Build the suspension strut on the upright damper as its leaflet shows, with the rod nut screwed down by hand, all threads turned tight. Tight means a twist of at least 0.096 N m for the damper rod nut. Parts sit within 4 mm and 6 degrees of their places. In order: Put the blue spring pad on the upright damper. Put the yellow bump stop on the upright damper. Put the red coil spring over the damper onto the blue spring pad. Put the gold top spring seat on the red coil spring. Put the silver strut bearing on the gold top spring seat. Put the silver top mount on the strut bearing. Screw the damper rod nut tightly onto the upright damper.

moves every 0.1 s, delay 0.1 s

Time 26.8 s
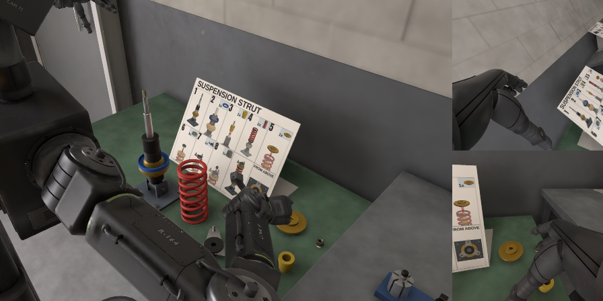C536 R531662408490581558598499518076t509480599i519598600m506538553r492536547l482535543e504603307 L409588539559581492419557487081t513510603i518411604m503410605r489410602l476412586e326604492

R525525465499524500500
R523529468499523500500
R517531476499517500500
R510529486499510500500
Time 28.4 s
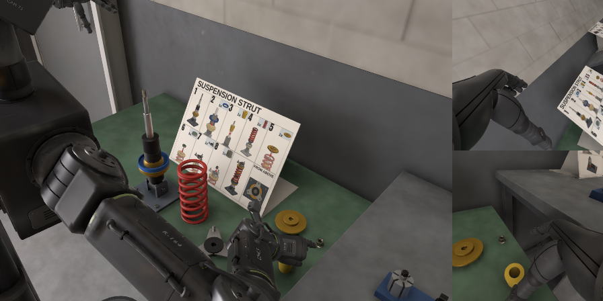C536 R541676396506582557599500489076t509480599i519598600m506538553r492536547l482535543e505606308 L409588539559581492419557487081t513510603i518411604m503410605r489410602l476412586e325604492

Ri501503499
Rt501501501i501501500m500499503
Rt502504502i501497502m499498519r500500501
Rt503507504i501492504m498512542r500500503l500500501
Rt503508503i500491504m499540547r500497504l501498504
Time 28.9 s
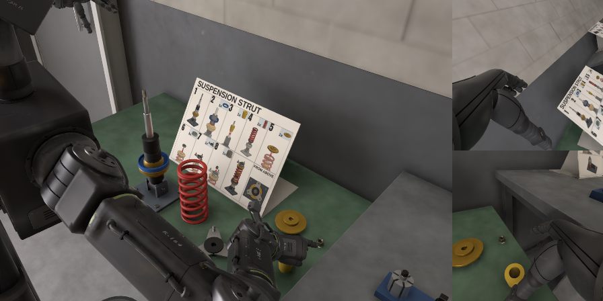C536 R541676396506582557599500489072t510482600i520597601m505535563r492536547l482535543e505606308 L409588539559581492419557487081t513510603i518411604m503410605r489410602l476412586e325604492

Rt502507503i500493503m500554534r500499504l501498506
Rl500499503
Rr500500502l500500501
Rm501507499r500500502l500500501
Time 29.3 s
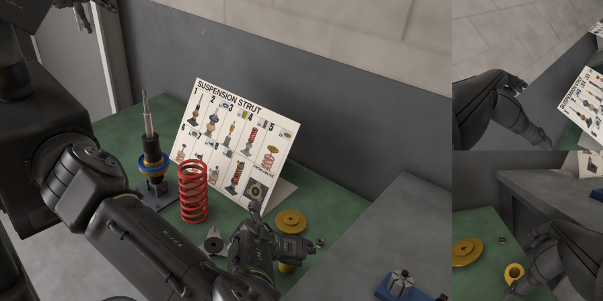C536 R541676396506582557599500489081t512489603i520589604m505586606r492535552l482534548e505606308 L409588539559581492419557487081t513510603i518411604m503410605r489410602l476412586e325604492

R500502500t500503501i500495501m501498500r500499503l500499503
R500511504t500508501i500490501m500491500
R500522509t500511501i500488501m500488500
R501530511t500506501i500495500m500490500r500500501
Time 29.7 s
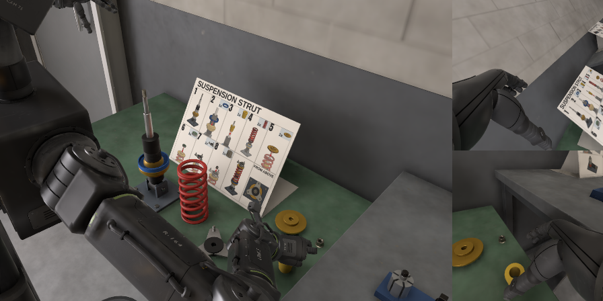C536 R541678397506582557599500489075t513494604i520582606m505583606r492534555l482533550e506608310 L409588539559581492419557487081t513510603i518411604m503410605r489410602l476412586e325604492

R500532510t500504500i500496500m500495500
R500529507t500501500i500501500m500500499
R499525503t500505500i500498500m500499500r500500499l500500499
R499522501t500500499r499500500
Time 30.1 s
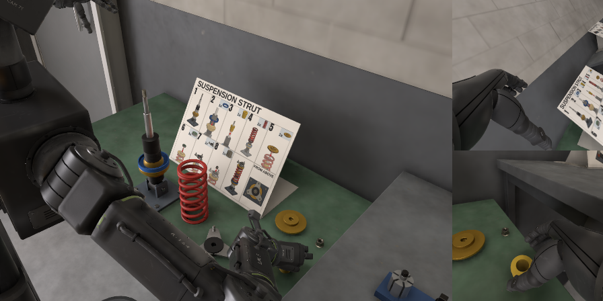C536 R542689400506582557599500489064t513500605i520577606m505577605r492534555l482533550e507615314 L409589539558581492419557487081t513510603i518411604m503410605r489410602l476412586e325604492

R499520500t500501500i500499500
R500514499t500507500i500497500m500495500r500500499
Rt500503500i500499500m500499500r501500500l501500500
Rt500509500i500496500m500496499r500500499l501500499
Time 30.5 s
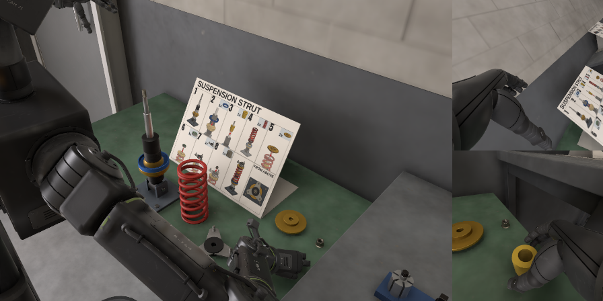C536 R542695400506582557599500489058t513504605i519575606m505574605r491534555l482533549e507618316 L409588539559581492419557487081t513510603i518411604m503410605r489410602l476412586e325604492

Rt500497500i500501500m500502500r500500501l500500501
Rt500497500l500500501
hold
Rt500507500i500494500m500493500
Rt500511500i500489500m500488500
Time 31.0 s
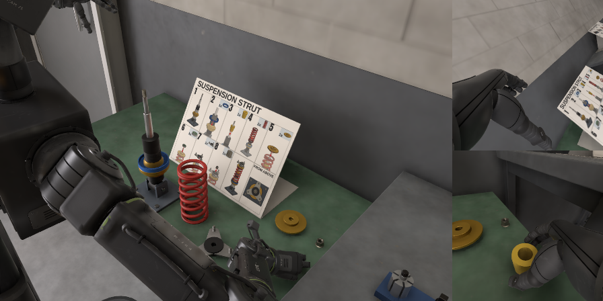C536 R542695400506582557599500489059t513504605i520575606m505575605r492534555l482533550e507618316 L409588539559581492419557487081t513510603i518411604m503410605r489410602l476412586e325604492

Rt500511500m500488500
Rt500510500i500489500m500488500
Rt500510500i500489500m500495500
Rt500498500i500494500m500500499
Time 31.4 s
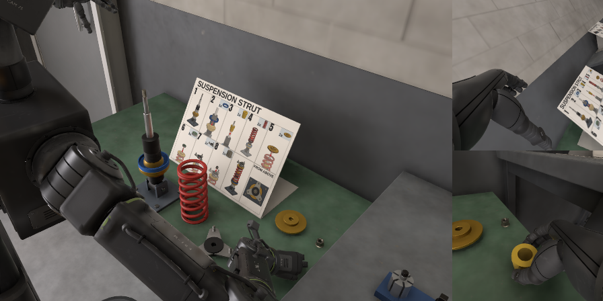C536 R542695400506582557599500489035t513515605i520562606m505562606r492534556l482533550e507618316 L409588539559581492419557487081t513510603i518411604m503410605r489410602l476412586e325604492

Rt500500499i500499499m500498499
Rt500508498i500497499m500494498r500500499l500500499
R500498499t501517496i500494498m500491498r500500497l501500498
R500495499t501521495i499492498m500490497
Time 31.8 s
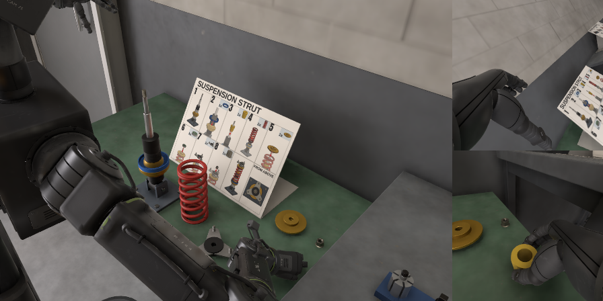C536 R542695400506582557599500489033t513514604i520560605m505561605r492534555l482533550e507618316 L409588539559581492419557487081t513510603i518411604m503410605r489410602l476412586e325604492

R500491499i499492498l501500498
R499487499t501519496i499492498r500500498l501500498
R499484500r500500498
R499482500r500500498l500500498
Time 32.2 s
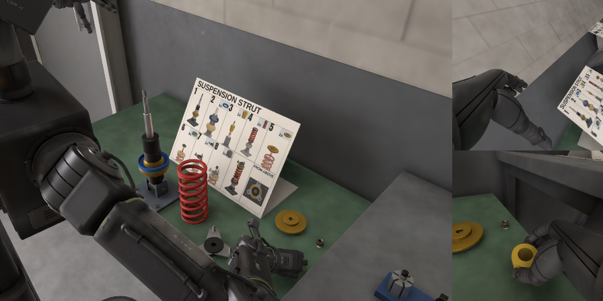C536 R542692400507582557599500489031t513516604i520559605m506561605r492534552l483533547e507616315 L409588539559581492419557487081t513510603i518411604m503410605r489410602l476412586e325604492

R500485499
R500490499m499490497r500500498l500500498
hold
hold
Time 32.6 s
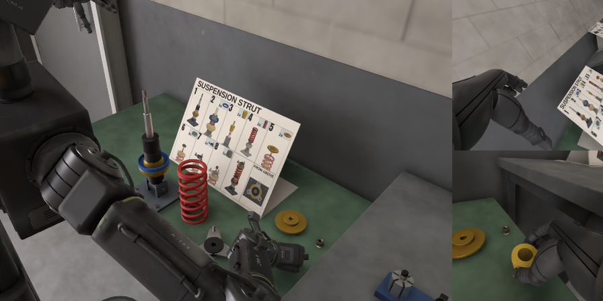C536 R542688400506582557599500489031t513516604i520559605m505561605r492533550l482533545e507614314 L409588539559581492419557487081t513510603i518411604m503410605r489410602l476412586e325604492

Rr500501498l500501499
hold
R499497499
R499486499
R499471500
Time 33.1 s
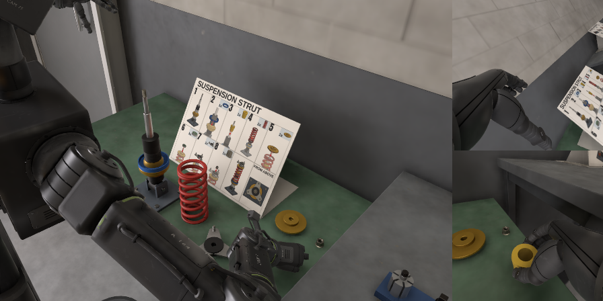C536 R541686400506582557599500489031t513516604i520559605m505561605r492534548l482534544e507614313 L409588539559581492419557487081t513510603i518411604m503410605r489410602l476412586e325604492

R498453501r499501499l500501499
R496441503500498500500
R492434505500496500500
R488432509500493500500
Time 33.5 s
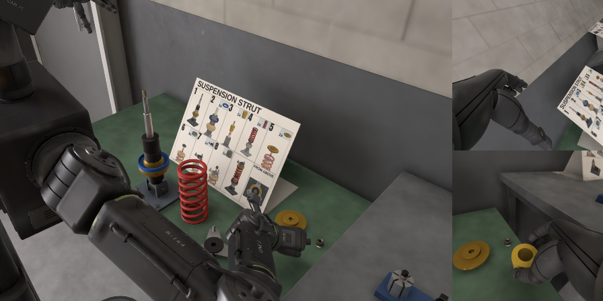C536 R540669401506582557600500490031t513516604i520559605m505560605r491535547l482535543e506606309 L409588539559581492419557487081t513510603i518411604m503410605r489410602l476412586e325604492

R483433513500490500500
R479435516500488500500
R475438520500486500500
R471440523501484500500
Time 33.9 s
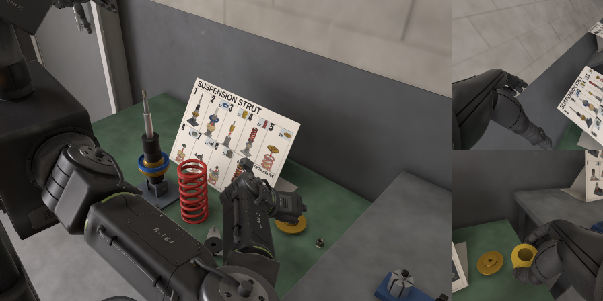C536 R534647406499582557600499502031t513516604i520559605m505560605r491535547l482535543e504599306 L409588539559581492419557487081t513510603i518411604m503410605r489410602l476412586e325604492

R467443526501482500500
R464447528500480500500
R461451531500479500500e517498520
R459454533500477500500e521496526
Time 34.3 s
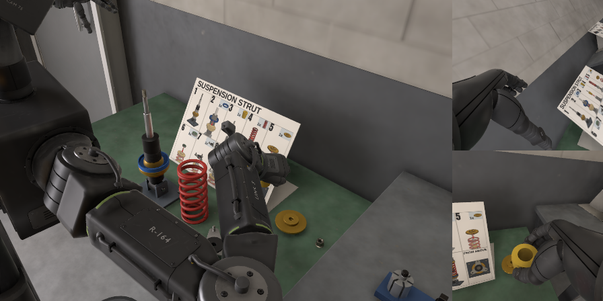C536 R522629415487583555597499523031t513516604i520559605m505560605r491535547l482535543e507598310 L409588539559581492419557487081t513510603i518411604m503410605r489410602l476412586e325604492

R457457535500476500500e523496533
R456460536500475500500
R455463536500475500500
R454467537501475500500
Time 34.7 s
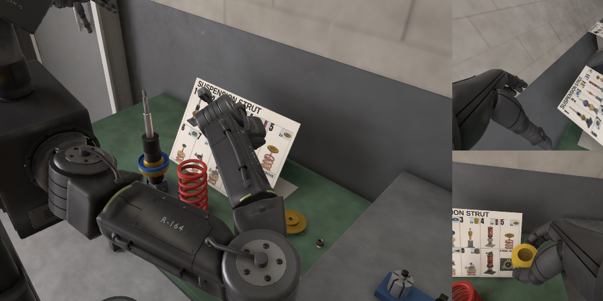C536 R507615427473583549587499549031t513516604i520559605m505560605r491535547l482535543e516597322 L409589539559581492419557487081t513510603i518411604m503410605r489410602l476412586e325603492

R454470537501475500500
R454473537500476500500e520493555
R454475536500476500500
R454478536500476500500
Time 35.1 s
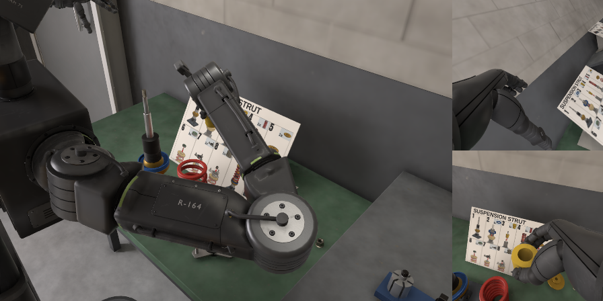C536 R492606440461583539570499572031t513516604i520559605m505560605r491535547l482535543e523595341 L409589539558581492419557487081t513510603i518411604m503410605r489410602l476412586e325603491

R455481536501475500500
R455483536501475500500
R455485536501476500500
R454487536501476500500e496493559 Le500500501
